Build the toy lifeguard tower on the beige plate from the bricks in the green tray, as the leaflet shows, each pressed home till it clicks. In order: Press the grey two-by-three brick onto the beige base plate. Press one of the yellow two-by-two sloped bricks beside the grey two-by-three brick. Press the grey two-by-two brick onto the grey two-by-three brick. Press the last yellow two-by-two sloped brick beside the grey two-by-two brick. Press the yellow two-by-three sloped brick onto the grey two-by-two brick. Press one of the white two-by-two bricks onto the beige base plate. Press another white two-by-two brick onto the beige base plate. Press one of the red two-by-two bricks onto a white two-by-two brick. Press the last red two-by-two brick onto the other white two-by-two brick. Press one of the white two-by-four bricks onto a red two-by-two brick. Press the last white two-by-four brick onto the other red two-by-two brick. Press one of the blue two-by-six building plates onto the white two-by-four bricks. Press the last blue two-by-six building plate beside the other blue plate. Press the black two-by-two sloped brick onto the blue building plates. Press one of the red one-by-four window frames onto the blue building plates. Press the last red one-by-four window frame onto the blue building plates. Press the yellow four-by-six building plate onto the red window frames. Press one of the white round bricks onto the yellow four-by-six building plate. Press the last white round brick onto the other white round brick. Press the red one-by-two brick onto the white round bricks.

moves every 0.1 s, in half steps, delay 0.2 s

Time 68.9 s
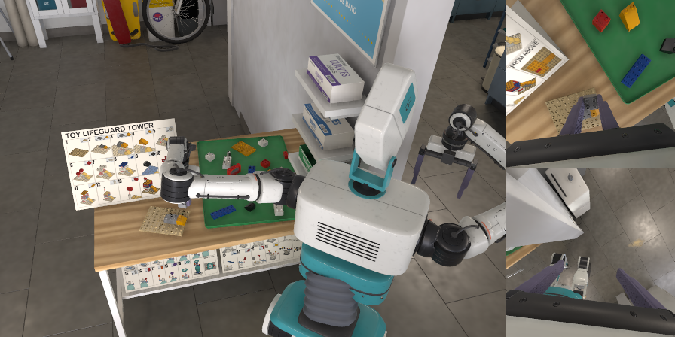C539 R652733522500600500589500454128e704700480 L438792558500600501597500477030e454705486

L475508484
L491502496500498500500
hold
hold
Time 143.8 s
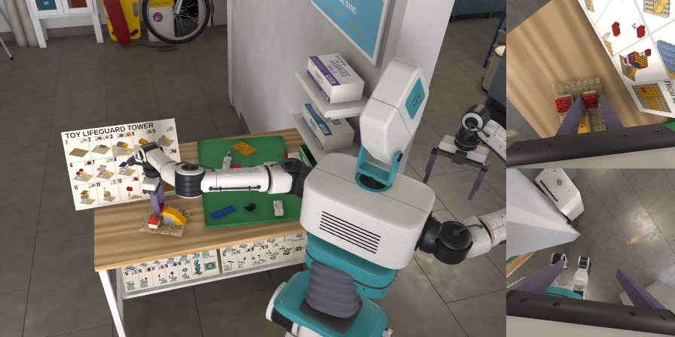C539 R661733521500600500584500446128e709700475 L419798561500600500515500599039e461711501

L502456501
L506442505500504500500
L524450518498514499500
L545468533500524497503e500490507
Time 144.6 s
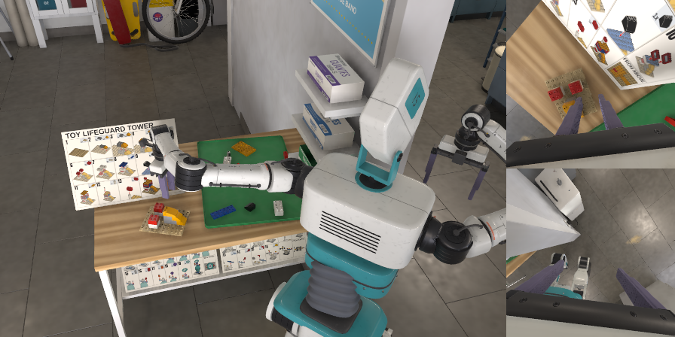C539 R661733521500600500584500446128e709700475 L434785572501600499542500591039e461705504

L584500584498552496500
L582500588498552496500
L576500593498552496500e498522593
L572502595498552496500e505528598
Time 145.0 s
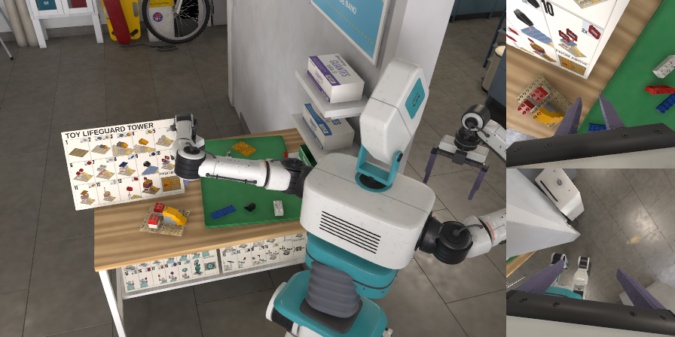C539 R661733521500600500584500446128e709700475 L452785591503600496574501567042e459706520

L568506600497552498500e515528608
L565512600497552498500
L560526604497552498500
L554540602497550500500
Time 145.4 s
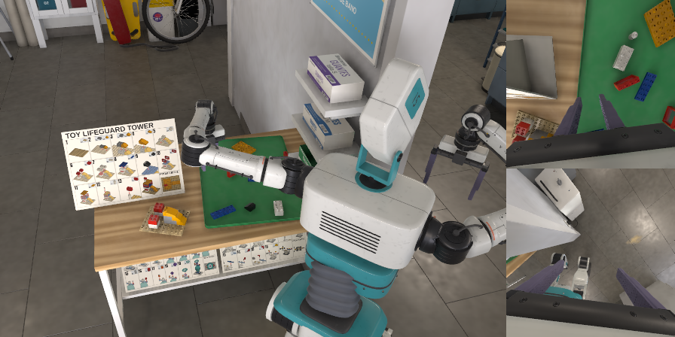C539 R661733521500600500584500446128e709700475 L468786613503600491595500532042e463712544

L547542594497544500500
L535534580500538500500
L521522553502524501500
L508508526502512501500
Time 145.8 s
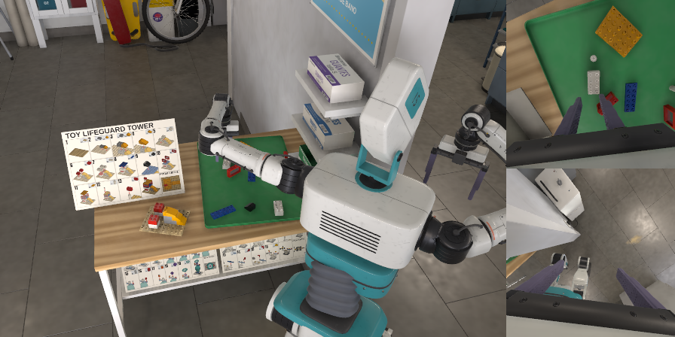C539 R661733521500600500584500446128e709700475 L478794633501599488600499498042e475720567

L500500510
L498500503
L499500502
hold
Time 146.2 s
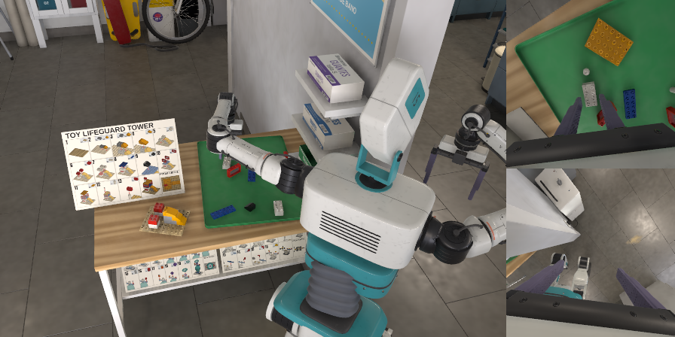C539 R661733521500600500584500446128e709700475 L480796637499599488600500493042e477722570

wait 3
L500520500
L499536502
L499536502
L500526500
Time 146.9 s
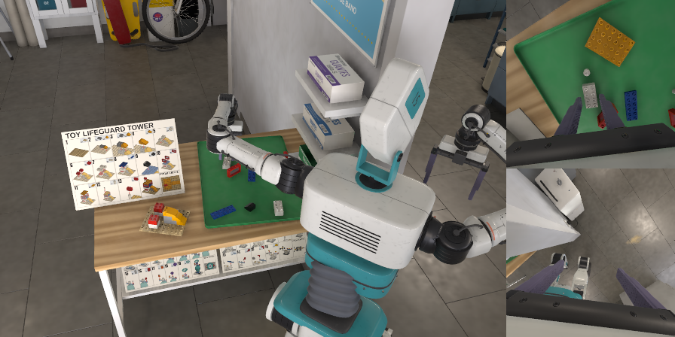C539 R661733521500600500584500446128e709700475 L479800637499599488600500493042e478723570

hold
L500504500
hold
L500500500500500500460
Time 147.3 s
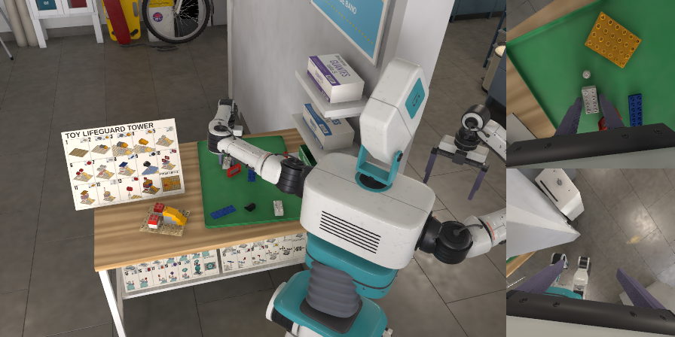C539 R661733521500600500584500446128e709700475 L479803637499599488600500493042e478723571

L500500500500500500460
L500500500500500500460
hold
L500500500500500500490
L500500500500500500490
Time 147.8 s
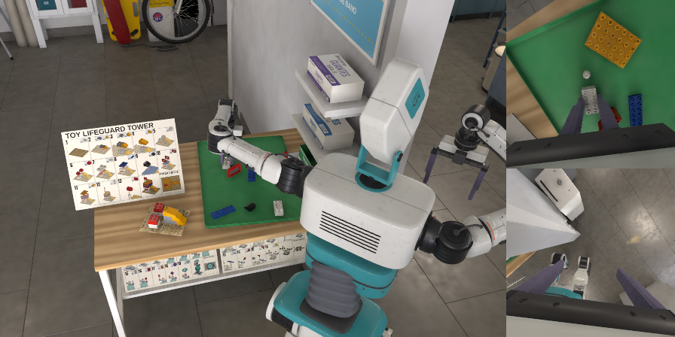C539 R661733521500600500584500446128e709700475 L479803637499599488600500493030e478723571

L500500500500500500490
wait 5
L498490499
L496480492500498500500
L492460474500490500500
L484440454500480500500
L472430427500470500500
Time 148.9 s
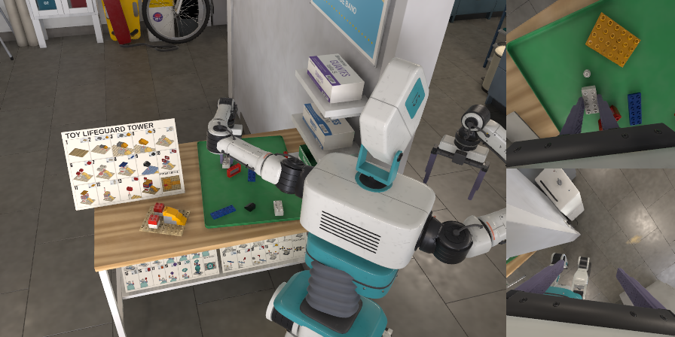C539 R661733521500600500584500446128e709700475 L479800635499599488600500495030e475721567

L460434406498462499500e446464408
L454452397498458499500e452470400
L451472394497456498500
L447488396497456498500
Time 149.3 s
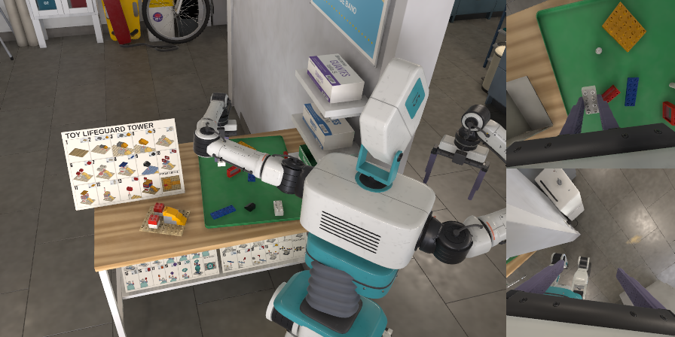C539 R661733521500600500584500446128e709700475 L472786618502599490598500519030e464713548

L443498399498456499500
L442500400498456499500e488480405
L438500402498456499500e496486405
L436500405498456499500e502488410
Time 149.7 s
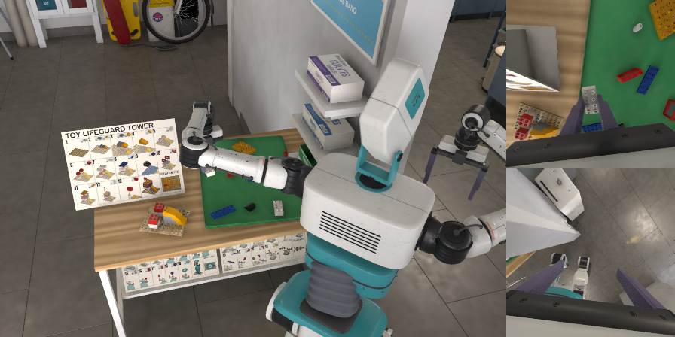C539 R661733521500600500584500446128e709700475 L460783596506599490586500551030e459707525

L432500407500458500500e506490418
L429500411499458502500e509494427
L426500411497456500500e512496437
L425500413498456499500e512498447
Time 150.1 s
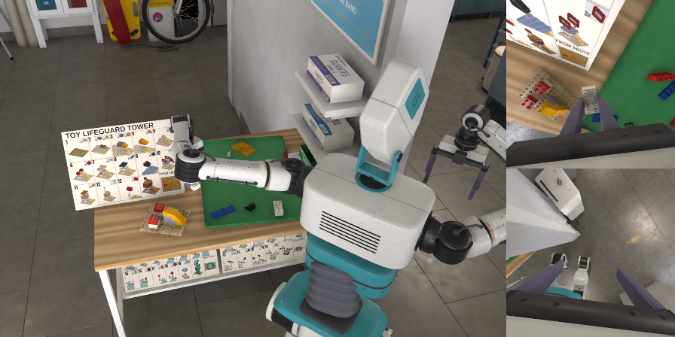C539 R661733521500600500584500446128e709700475 L445783575509599493565499576030e460705506

L423500416500458500500e510502456
L422500420499460502500e508502469
L425500427499460502500e505506479
L437504444499468502500
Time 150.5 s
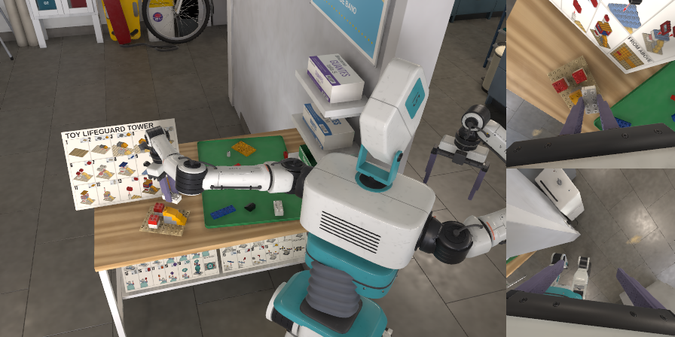C539 R661733521500600500584500446128e709700475 L428783556512599496536499593030e463706496

L457512461499478502500
L477524481499490502500
L490534493499496502500
L497528500
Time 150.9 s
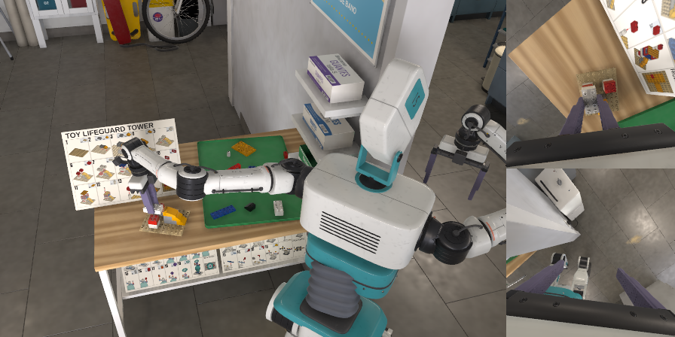C539 R661733521500600500584500446128e709700475 L417785545512599498515500599030e463708495

L499516502
L500506500
hold
hold
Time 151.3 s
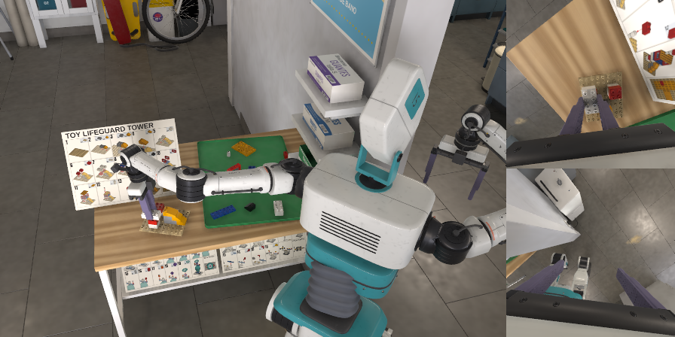C539 R661733521500600500584500446128e709700475 L416790545512599498515500599030e462710496

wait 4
L502504501
L505506504
L505508504
L503506502
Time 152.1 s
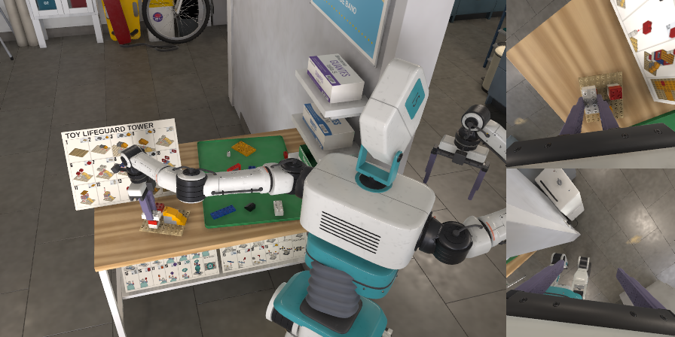C539 R661733521500600500584500446128e709700475 L416791545512599498515500599030e462710496

hold
L503502502
hold
L501502498
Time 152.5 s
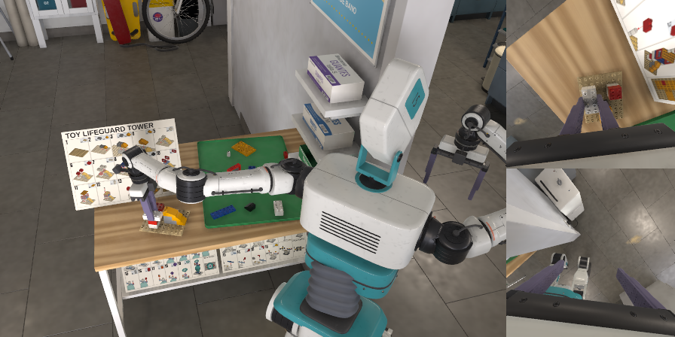C539 R661733521500600500584500446128e709700475 L417792545512599498515500599030e462710495

L500502497
hold
L498504499
L498506499
L500516500
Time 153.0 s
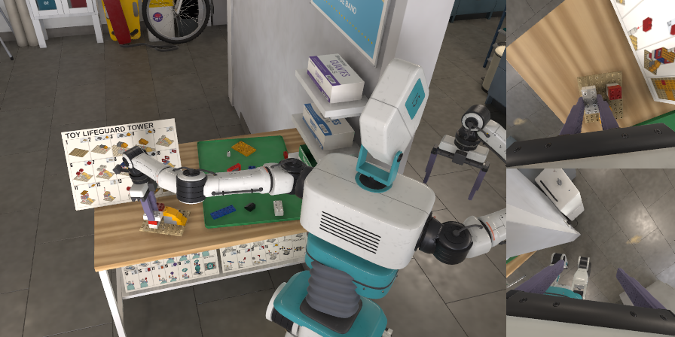C539 R661733521500600500584500446128e709700475 L417792545512599498515500599030e462711495

L500526500
L500526500
hold
L500514500
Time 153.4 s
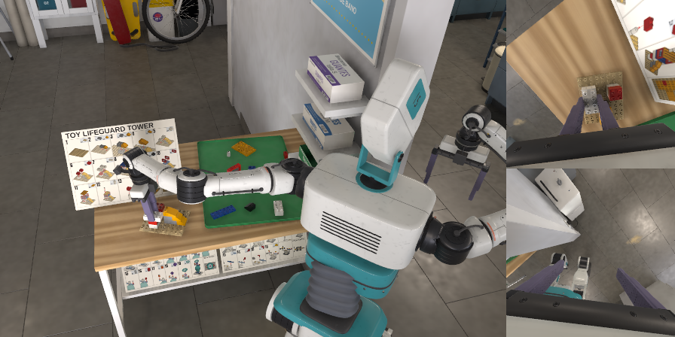C539 R662733521500600500584501446128e709700475 L417793545511599499515500599030e462711496

L498504499
L498502499
hold
L500502500
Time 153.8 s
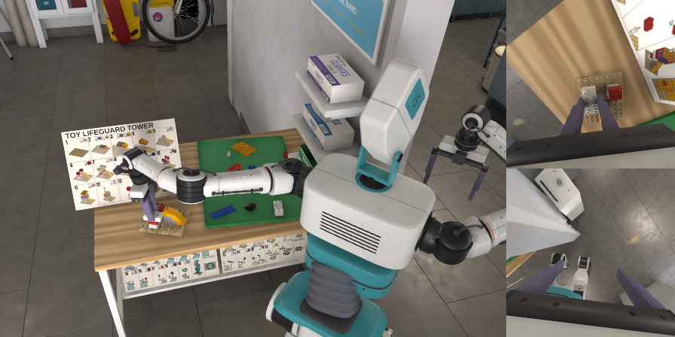C539 R661733521500600500584500446128e709700475 L417793545512599498515500599030e462711495

hold
L500502500500500500514
L500502500500500500510
hold
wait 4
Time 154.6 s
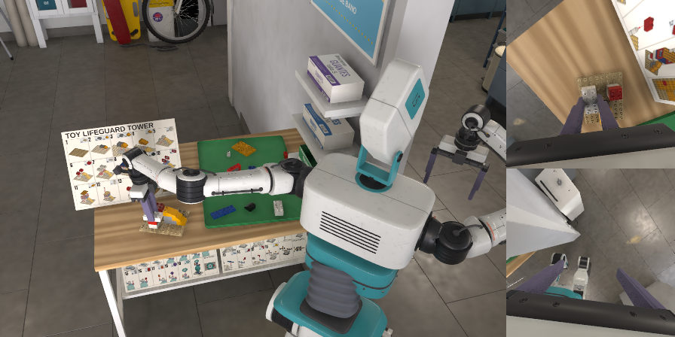C539 R661733521500600500584500446128e709700475 L417793545512599498515500599040e462711495

hold
L500488500
L500478500e502494497
L500466500e502488497
L503460502500504500500e502486497
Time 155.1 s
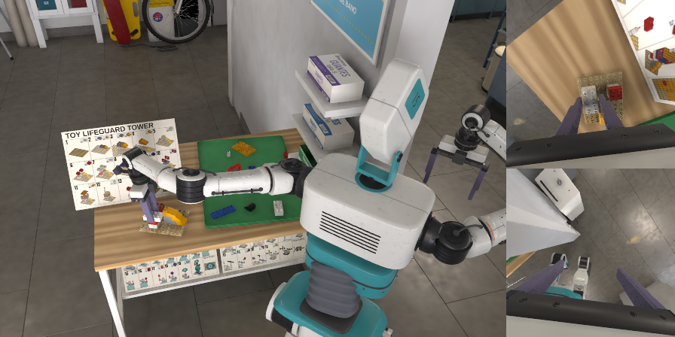C539 R661733521500600500584500446128e709700475 L417791545512599498515500599040e462710495

L511472508500516500500
L523490517499528502503
L534500525500544503500
L543500532502556501500
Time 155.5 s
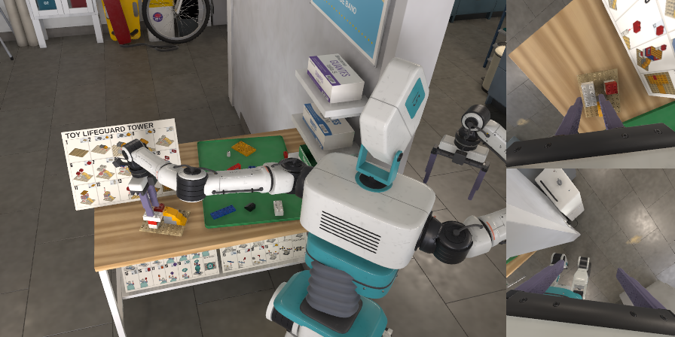C539 R661733521500600500584500446128e709700475 L419785546511599497523500597040e463707495

L547500534502560501500
L548500536503562502500
L551500532503564502500e502502494
L552500531503564502500e500506497
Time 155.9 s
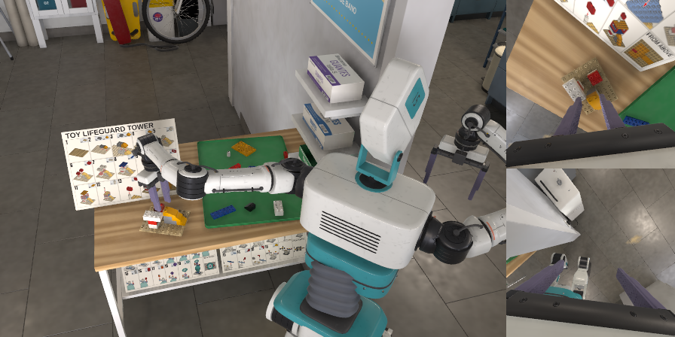C539 R661733521500600500584500446128e709700475 L428785553507600494561500579043e463705495

L553500532502562501500e499504502
L553502529503562500500
L554500528503564500500
L555500526504564501500
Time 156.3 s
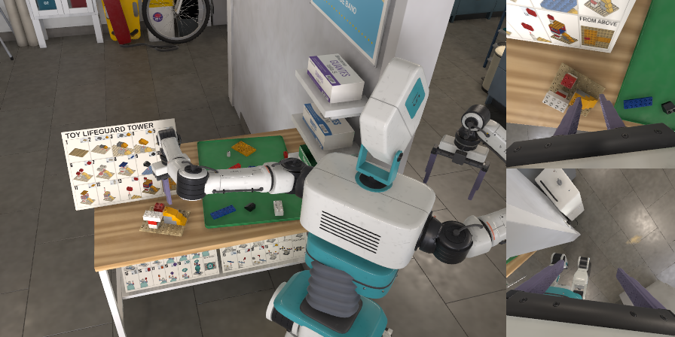C539 R661733521500600500584500446128e709700475 L440785560502600494591501541043e463706495

L555500523506562499500e500508497
L553500522504562498500e498510503
L556500521501562498500e496508509
L557500520503562500500
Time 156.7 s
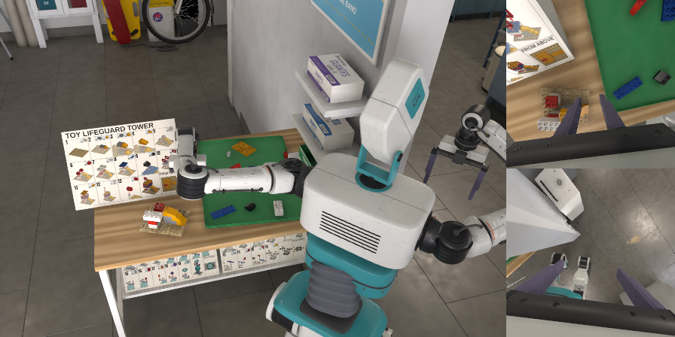C539 R661733521500600500584500446128e709700475 L452785566499600496600500493043e463707495

L559500518504562498500
L560500517502562497500
L558500515502564497500e496508509
L558500513502564497500e495514514
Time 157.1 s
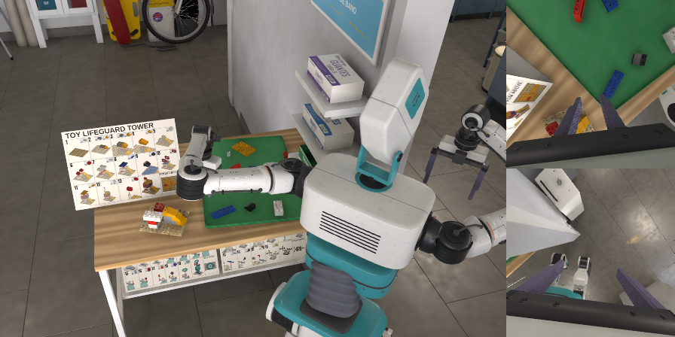C539 R661733521500600500584500446128e709700475 L465785570498600499585501447043e462707497

L559500511501562496500e494510515
L559500511501562496500e493510520
L558502508501562496500
L560502507501562496500
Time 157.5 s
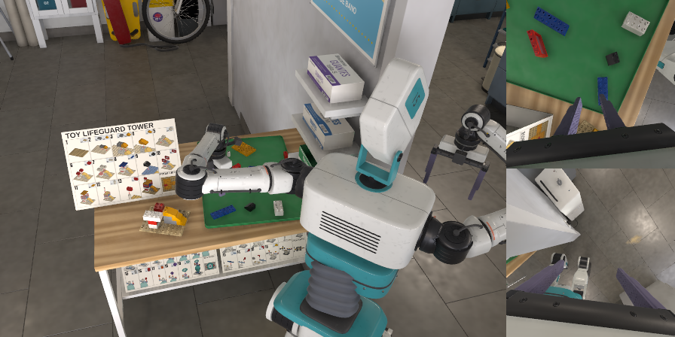C539 R661733521500600500584500446128e709700475 L478785573501600500550500413043e461710500

L561500505501564496500
L560500502501564496500e494510525
L560500499501562496500e494512528
L560500499498562496500e493508537
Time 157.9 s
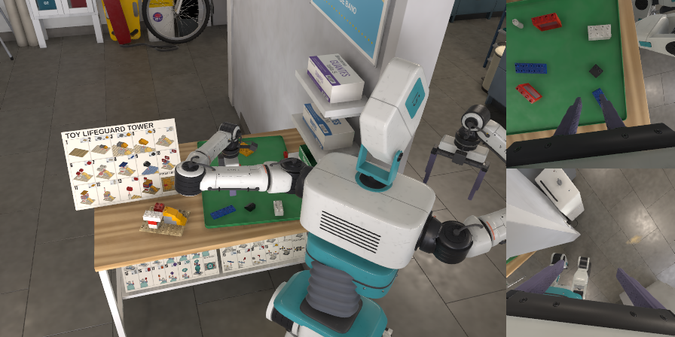C539 R661733521500600500584500446128e709700475 L491785574503600500503500400043e460711506

L560500499498562496500e494508542
L561500498498564496500e494510545
L561500495498564496500
L560502492498562496500
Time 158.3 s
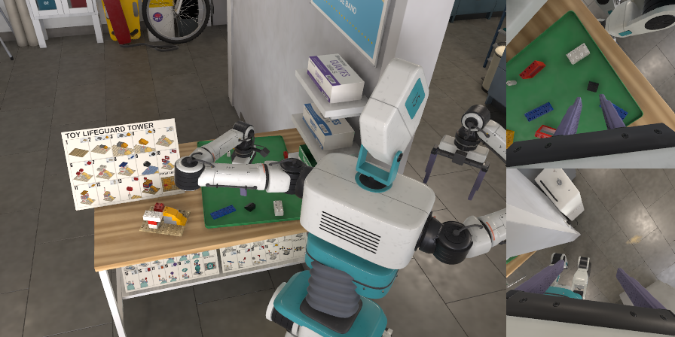C539 R661733521500600500584500446128e709700475 L504785574505600497456500410043e459713515

L559504491497562498500
L559510491497562498500
L560526489497562498500
L558540488497562498500e513514577
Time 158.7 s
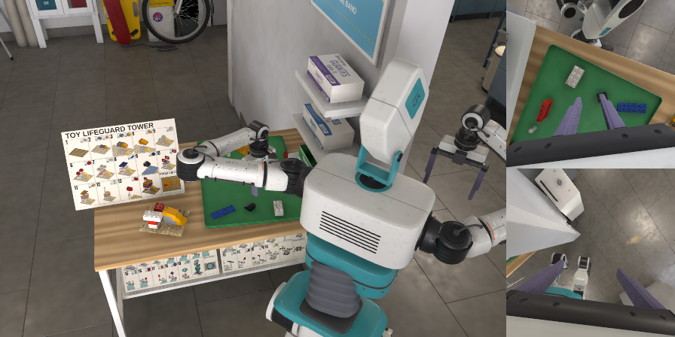C539 R661733521500600500584500446128e709700475 L518786572505600493419499441043e459713529

L551542488497556498500
L542534491498544499500
L528520493498528499500
L514508498498514499500
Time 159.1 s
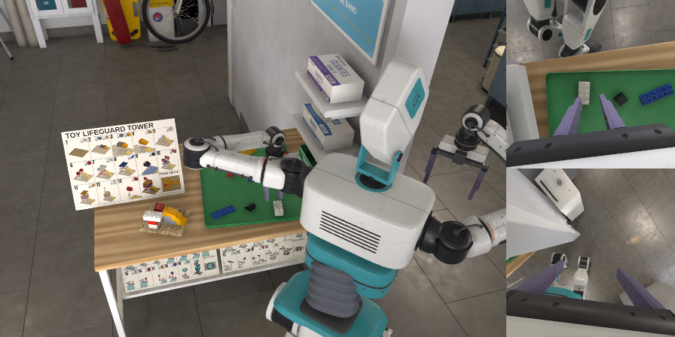C539 R661733521500600500584500446128e709700475 L529794570502599488402499482043e463716545

L504502498500506500500
hold
L500500500
hold
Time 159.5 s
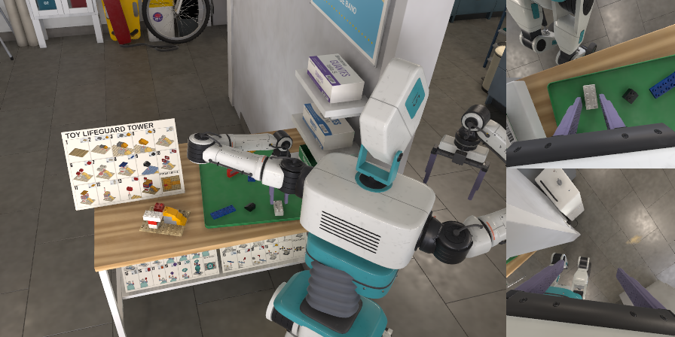C539 R661733521500600500584500446128e709700475 L532796569500599488400499493043e464716548

hold
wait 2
L500518500
L500536500
L500534500
